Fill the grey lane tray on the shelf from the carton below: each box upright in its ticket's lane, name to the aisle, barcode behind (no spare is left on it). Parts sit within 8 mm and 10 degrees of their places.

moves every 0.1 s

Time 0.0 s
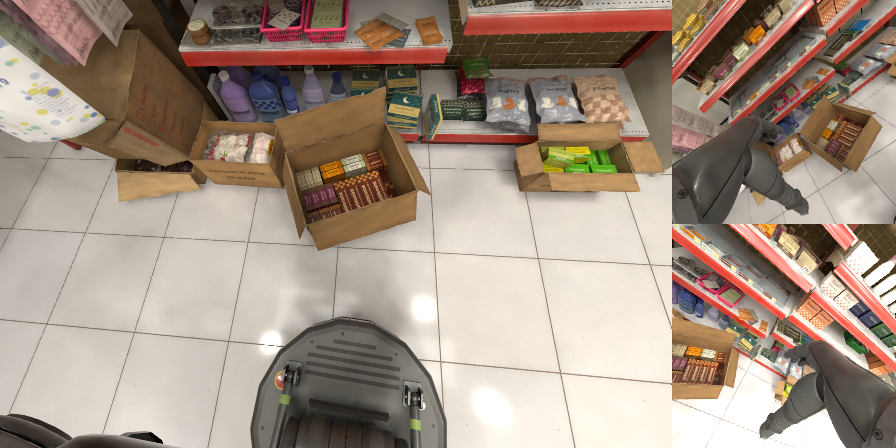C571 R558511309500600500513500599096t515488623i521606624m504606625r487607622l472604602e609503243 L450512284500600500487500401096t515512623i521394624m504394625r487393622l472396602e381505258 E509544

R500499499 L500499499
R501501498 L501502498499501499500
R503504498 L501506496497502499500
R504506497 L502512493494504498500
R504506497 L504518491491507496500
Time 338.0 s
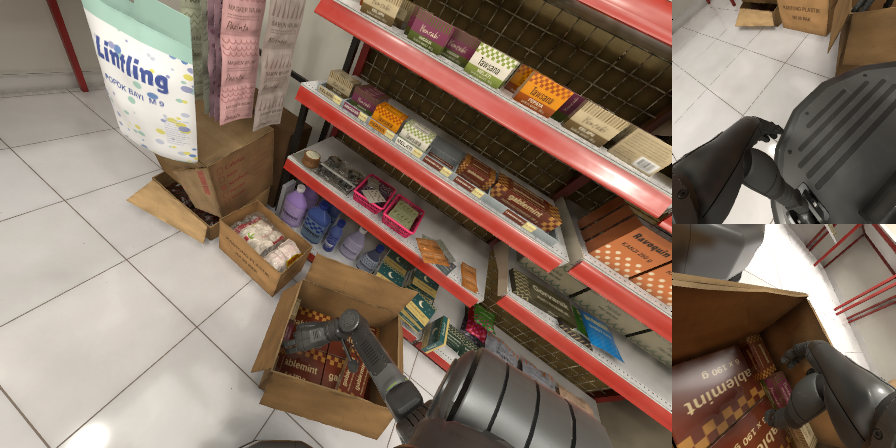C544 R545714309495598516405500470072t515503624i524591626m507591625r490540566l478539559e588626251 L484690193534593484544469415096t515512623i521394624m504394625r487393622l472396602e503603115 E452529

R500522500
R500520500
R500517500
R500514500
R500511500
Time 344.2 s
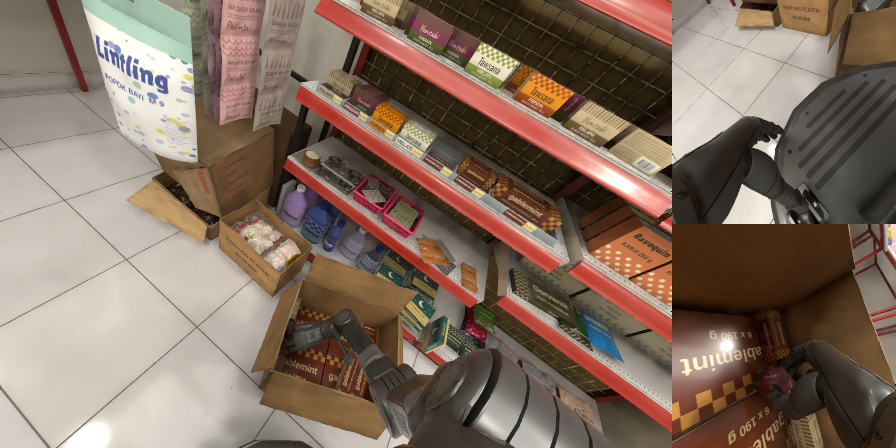C544 R545730317486595527411500454027t516529623i523570625m506570624r490540565l479539558e577628266 L484690193534593484544469415096t515512623i521394624m504394625r487393622l472396602e503603115 E452529

Rt501513496i499493498m500493498r500500497l500500497
Rt502525491i499487497m499488496l501500497
Rt503533485i498482495m499484493r500500497
Rt503533485m499483493r500500497l501501498
Rt504535484i498479494m500481493l500501498
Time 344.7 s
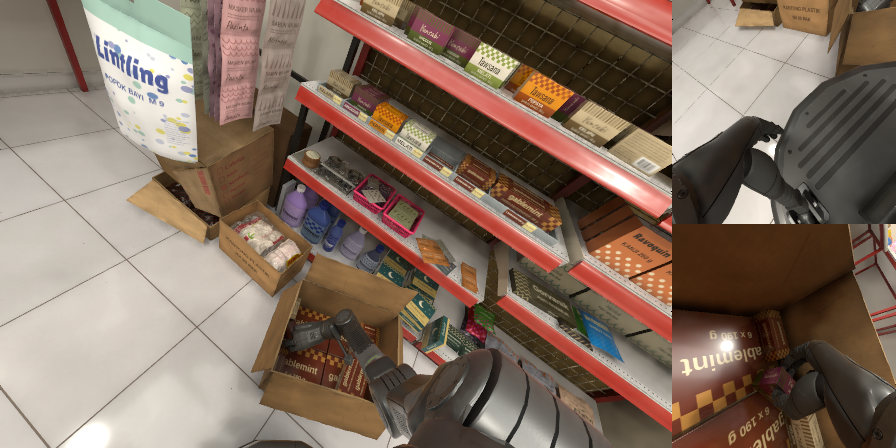C544 R545730317486595527411500454024t516531623i523569625m506569624r490540561l479539555e577628266 L484690193534593484544469415096t515512623i521394624m504394625r487393622l472396602e503603115 E452529

Rr500500497l500500498
Rr500501497l500500498
R500497499t504536483l500501498
R501493497
R501485496m498481492r499501499
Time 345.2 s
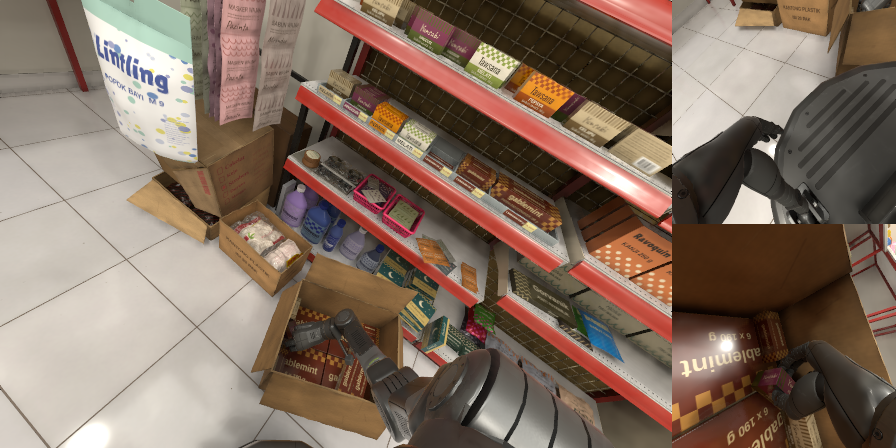C544 R545728316486595527411500454023t516530623i524568625m507568625r491541557l479541552e578628264 L484690193534593484544469415096t515512623i521394624m504394625r487393622l472396602e503603115 E452529

R501475498
R500468500r499501499l500501499
R500467500e517494483
R500472499
R500479500r500501499
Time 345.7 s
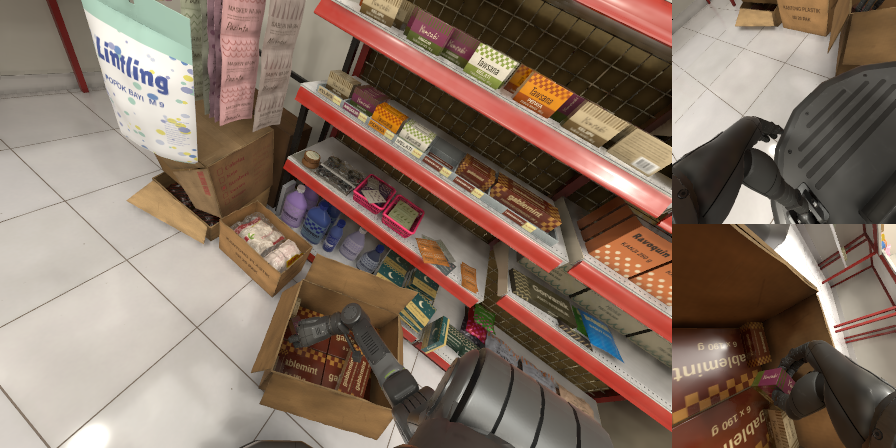C544 R545714316486595527411500454023t516530623i524568625m506568625r490542556l478542551e587626256 L484690193534593484544469416096t515512623i521394624m504394625r487393622l472396602e503603115 E452529

R500488500
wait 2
R500499500
hold
R500497500500501500500
R500494500500503501500
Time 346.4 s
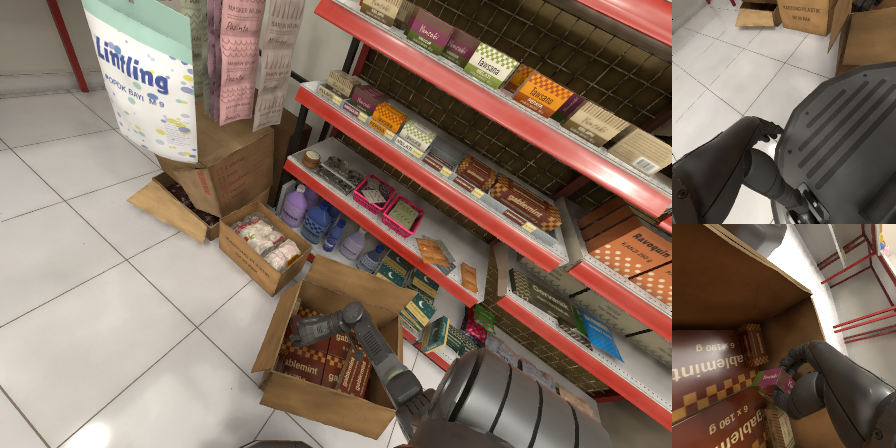C544 R545712316486595527411500454023t516530623i524568625m506568625r490543556l478542551e589625255 L484690193534593484544469415096t515512623i521394624m504394625r487393622l472396602e503603115 E452529

R501487501500507501500
R502480503499511502500
R503471506499516502500
R503462509499522502500
R502456511499525502500
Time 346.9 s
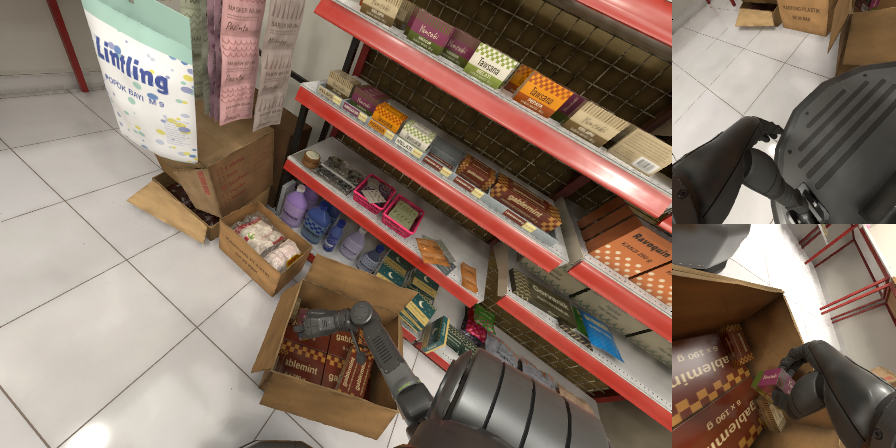C544 R546703318489595528404497472023t516530623i524568625m506568625r490543556l478542551e593623247 L484690193534593484544469415096t515512623i521394624m504394625r487393622l472396602e503603115 E452529

R500453512498526503500e501497475
R498454513498525503500
R497455513498525503500e501497484
R495456514498525504500e505496491
R493456513497524505500e508495496
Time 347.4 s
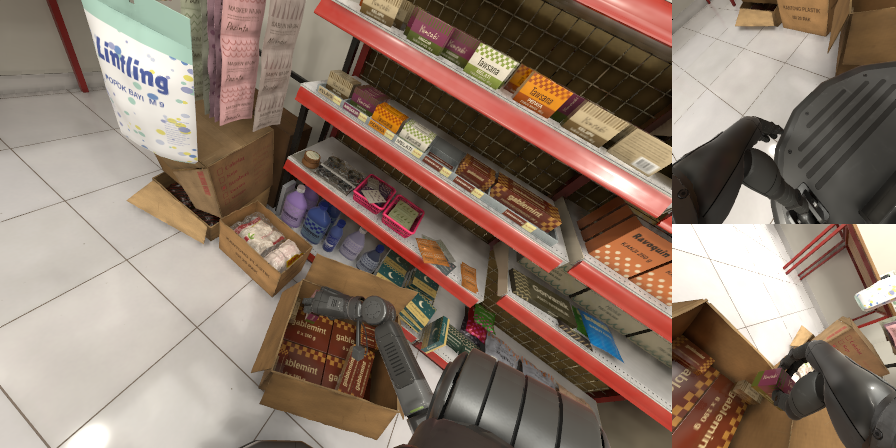C544 R546677325498596528403491522023t516530623i524568625m506568625r490543556l478542551e594621237 L484690193534593484544469415096t515512623i521394624m504394625r487393622l472396602e503603115 E452529

R490455514496524505500e501499500
R490454515496524505500e499501505
R489452517496524506500e490508509
R489450519495524507500e480514515
R489447521494524508500e473517524
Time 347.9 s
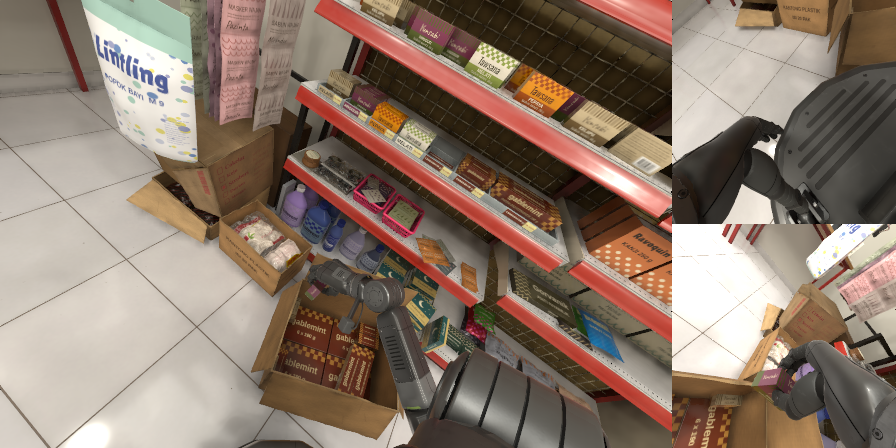C544 R541653333498598521422486561023t516530623i524568625m506568625r490543556l478542551e591624241 L484690193534593484544469415096t515512623i521394624m504394625r487393622l472396602e503603115 E452529

R491445523494524507500e473515534
R493448522494522506500e475511540
R495456518495519505500e479507538
R497467513497514504500
R498478507498509502500
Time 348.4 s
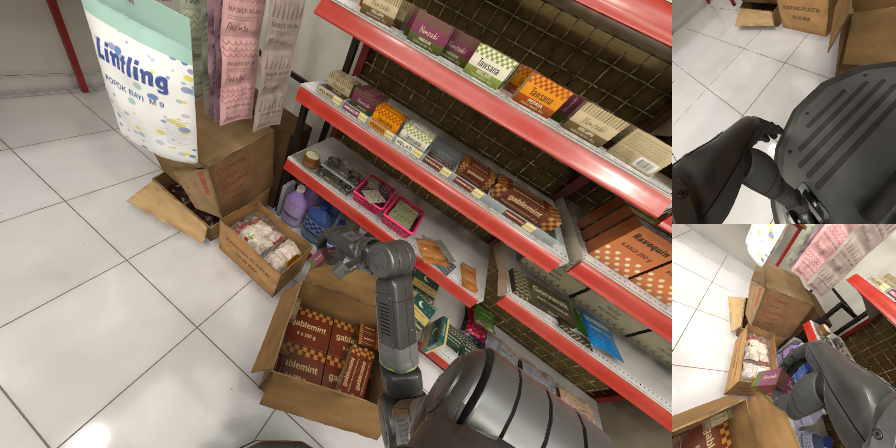C544 R538630343494599513450486585023t516530623i524568625m506568624r490543556l478542551e579629258 L484690193534593484544469416096t515512623i521394624m504394625r487393622l472396602e503603115 E452529

R498487503499505501500
R499494501
hold
Rt505536483i497480493
hold
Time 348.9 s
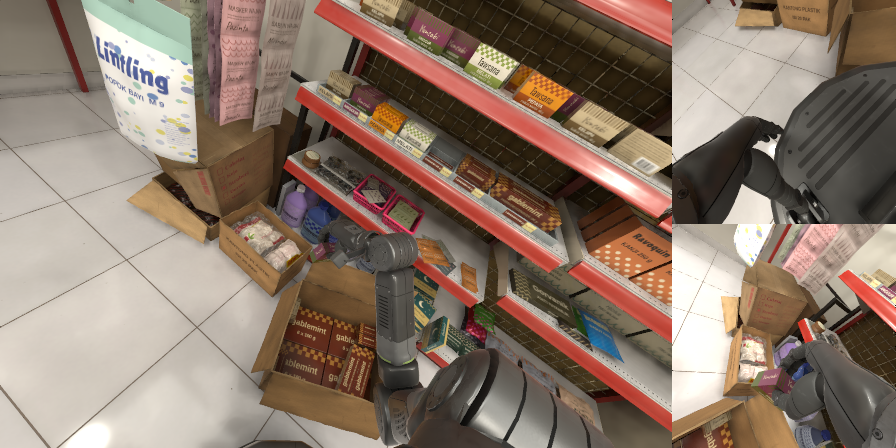C544 R537627344493599512454486588023t516530623i524568625m506568624r490543556l478542551e578629261 L484690193534593484544469415096t515512623i521394624m504394625r487393622l472396602e503603115 E452529

B502502499
B509508498
B519517496
B529527493
B537534491
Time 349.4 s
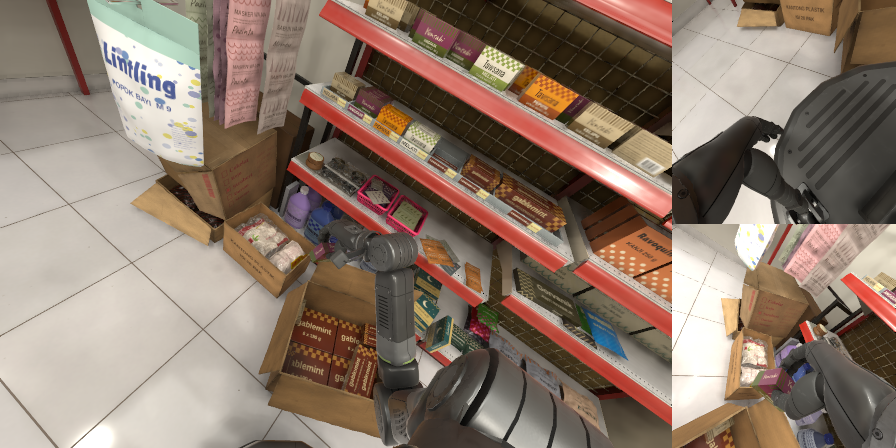C544 R537627344493599512454486588023t516530623i523568625m506568624r490543556l478542551e577629261 L483690193534593484544470416096t515512623i521394624m504394625r487393622l472396602e502603115 E452529

B542539490
B547543489
B548544488
B548544488
B544541489
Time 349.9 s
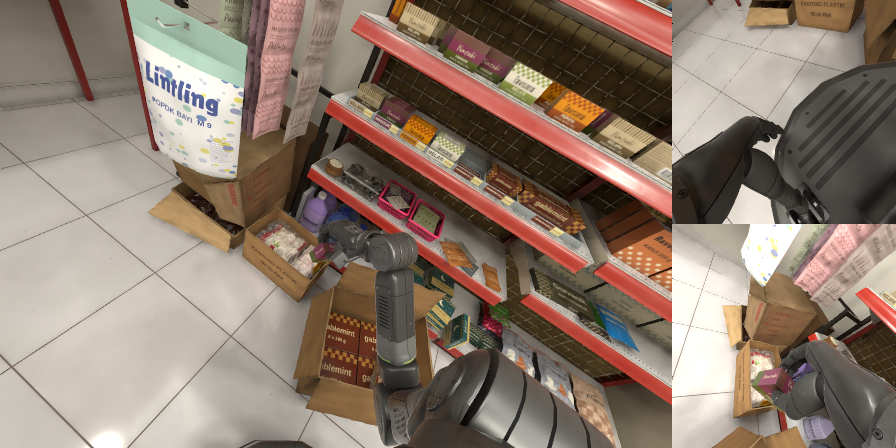C544 R537627344493599512454486588023t516530623i523568625m506568624r490543556l478542551e578629261 L484690193534593484544469415096t515512623i521394624m504394625r487393622l472396602e503603115 E452529

B539535490
B532529492
B523521495
B513512497
B507504498
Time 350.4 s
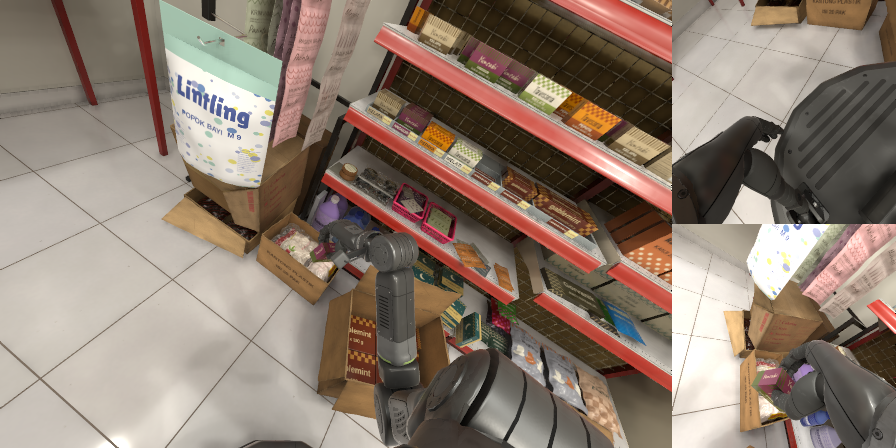C544 R538627344494599512454486588023t516530623i523568625m506568624r490543556l478542551e578629261 L485690193534593484544469415096t515512623i521394624m504394625r487393622l472396602e504603115 E452529

B513499494
B528497489
B544496483
R497501502 B554495480
B558495478
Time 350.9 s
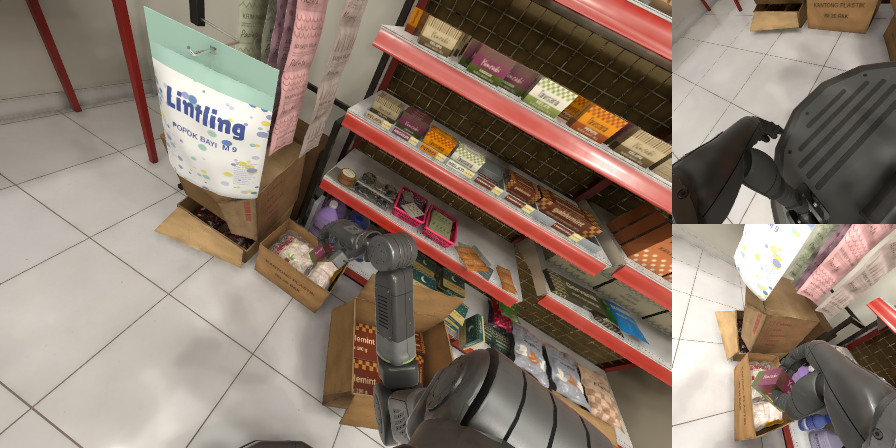C544 R537627344493599512454486588023t516530623i523568625m506568624r490543556l478542551e578629261 L484690193534593484544469416096t515512623i521394624m504394625r487393622l472396602e503603115 E452529

B556495478
B549495480
B536496486
B521498492
hold
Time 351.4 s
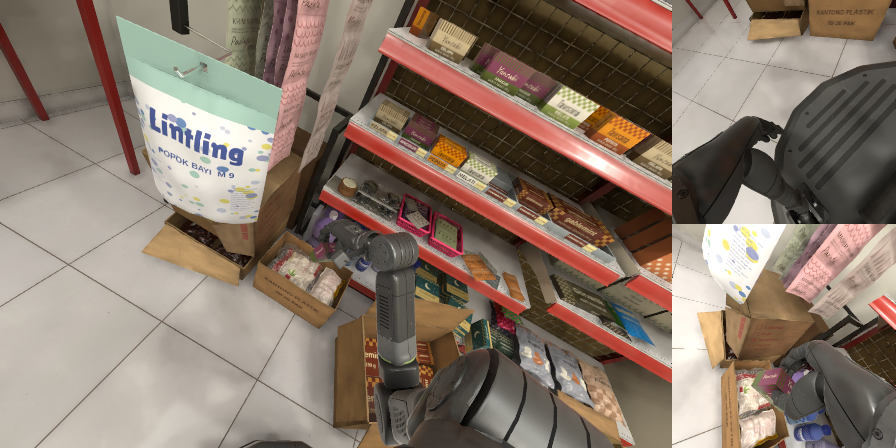C544 R538627343494599512454486588023t516530623i523568625m506568624r490543556l478542551e579629260 L485689192534593484544469416096t515512623i521394624m504394625r487393622l472396602e504603114 E452529

hold
hold
hold
Rt503536483
hold
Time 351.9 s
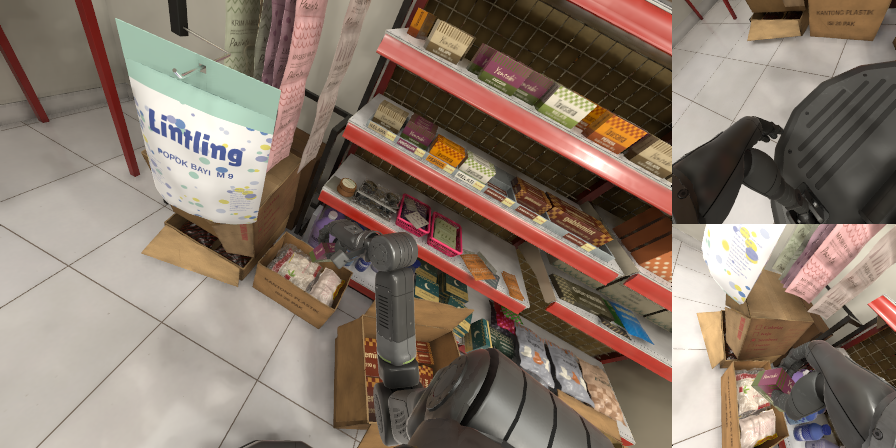C544 R537627344493599512454486588023t516530623i523568625m506568624r490543556l478542551e578629261 L484690193534593484544469416096t515512623i521394624m504394625r487393622l472396602e503603115 E452529

hold
R502493502501501499500
R504487507502503498500
R508476514503507497500
R512466519504510495500
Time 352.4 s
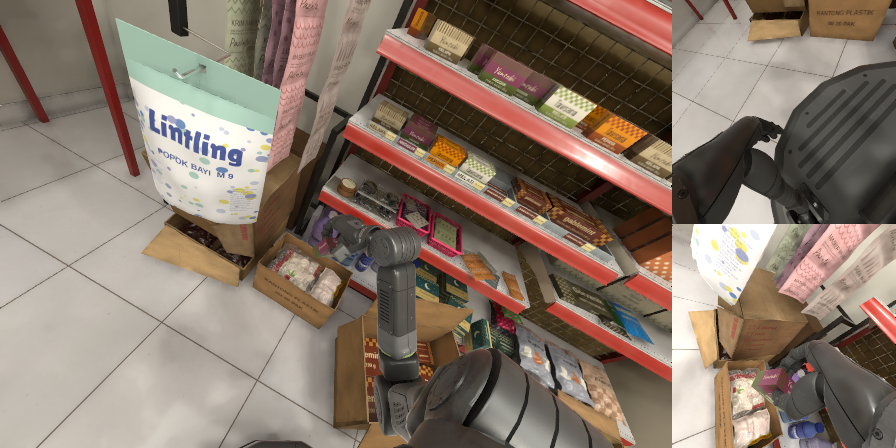C544 R538624346495599514456485589023t516530623i523568625m506568624r490543556l478542551e578628266 L484690193534593484544469415096t515512623i521394624m504394625r487393622l472396602e503603115 E452529

R515455525507513493500
R518449530508515491500
R519445534510517490500
R519445534512517489500
R519444534514518489500
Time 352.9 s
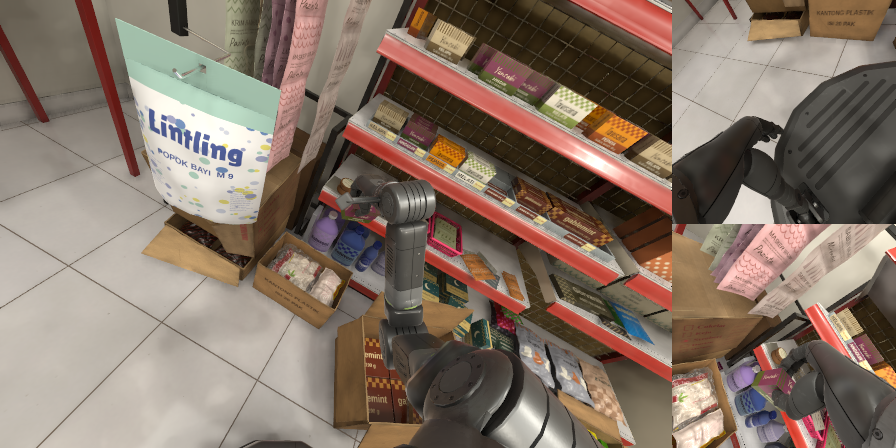C544 R548600362514595526478477595023t516530623i523568625m506568624r490543556l478542551e579617291 L484690193534593484544469416096t515512623i521394624m504394625r487393622l472396602e503603115 E452529

R520444533515518490500
R520443532516519490500
R519444531517521490500
R518447530516522492500
R517452527514521493500
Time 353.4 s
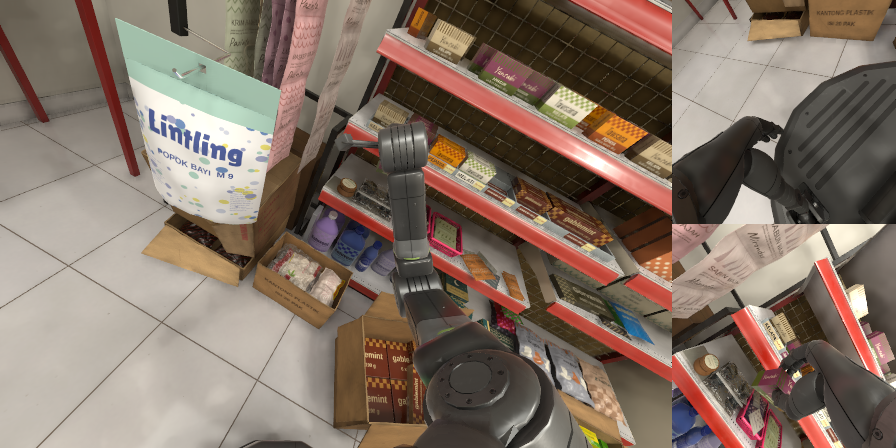C544 R559572380542581540505454589023t516530623i523568625m506568624r490543556l478542551e580600311 L484690193534593484544469416096t515512623i521394624m504394625r487393622l472396602e503603115 E452529

R515461524512518494500
R512470521510514496500
R508480516507509497500
R505488511504506498500
R502494505
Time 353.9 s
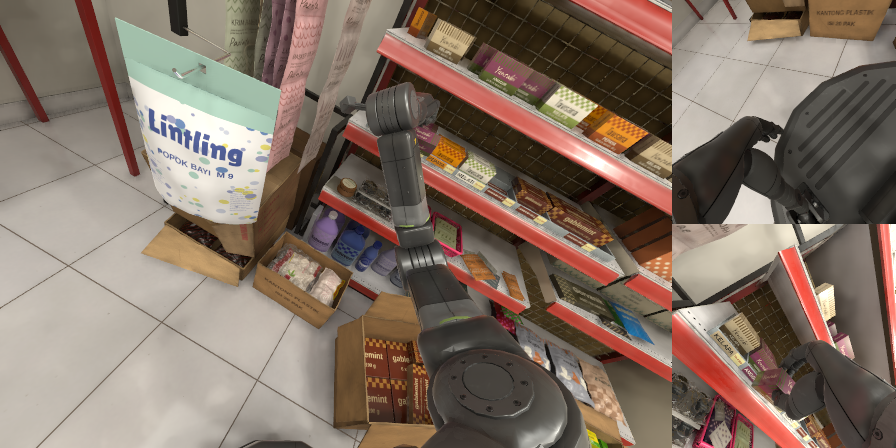C544 R566556391559571539522439576023t516530623i523568625m506568624r490543556l478542551e577590318 L484690193534593484544469415096t515512623i521394624m504394625r487393622l472396602e503603115 E452529

hold
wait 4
R500498498
hold
hold
hold
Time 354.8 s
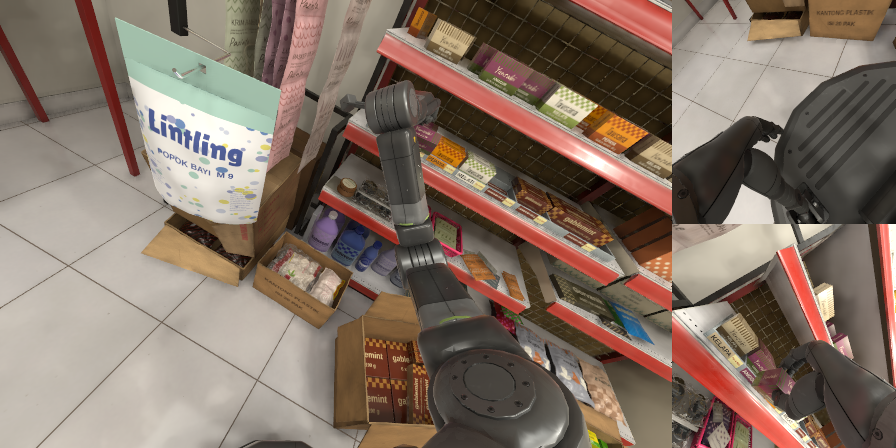C544 R566555392560570539523439575023t516530623i523568625m506568624r490543556l478542551e576589319 L484690193534593484544469415096t515512623i521394624m504394625r487393622l472396602e503603115 E452529

R504500508500499499500
R509501517500498499500
R511501522
R510499522
R509499521
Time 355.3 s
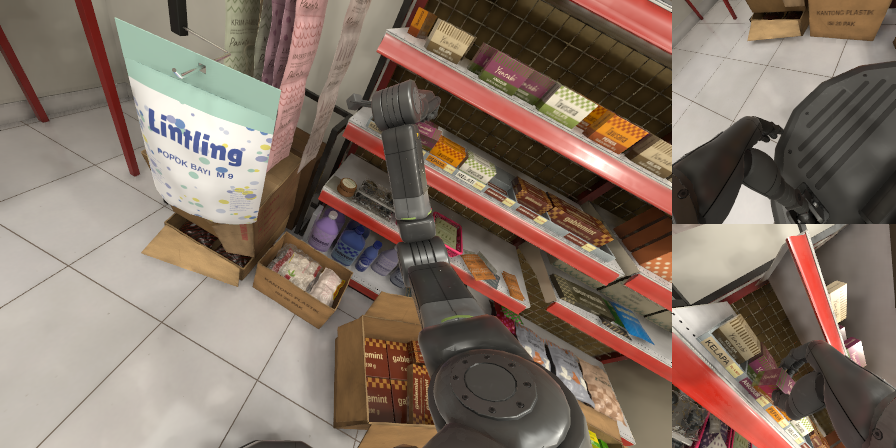C544 R571556401560570539521439576023t516530623i523568625m506568624r490543556l478542551e577588319 L484690193534593484544469415096t515512623i521394624m504394625r487393622l472396602e503603114 E452529

R509499521
R509500519
R507499516499500500500
R506501513491501503500
R504502512484501507500
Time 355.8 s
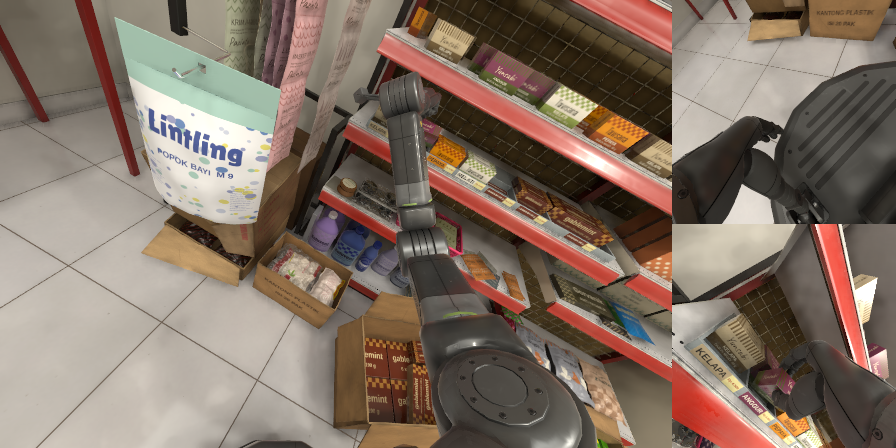C544 R575558410558575533524446581023t516530623i523568625m506568624r490543556l478542551e574584322 L484690193534593484544469415096t515512623i521394624m504394625r487393622l472396602e503603114 E452529

R499501507487501506500
R496500503494500503500
R499502502498500504500
R504503503498500507500
R505503502497500508500
